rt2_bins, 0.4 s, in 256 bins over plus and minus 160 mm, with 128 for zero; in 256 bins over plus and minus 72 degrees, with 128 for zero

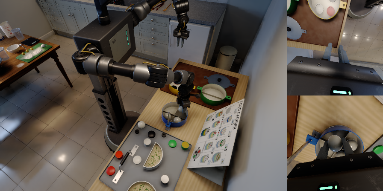R 566 -39 83, 0 0 -100, 59 -81 0, 42. L 403 395 293, 0 0 -100, -99 15 0, 22. Base. Camera 669 -748 1013, -33 58 -75, 91 42 -7

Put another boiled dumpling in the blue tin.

0 128 128 100 128 128 128 161 128 128 128 128 128 128 205 128 128 128
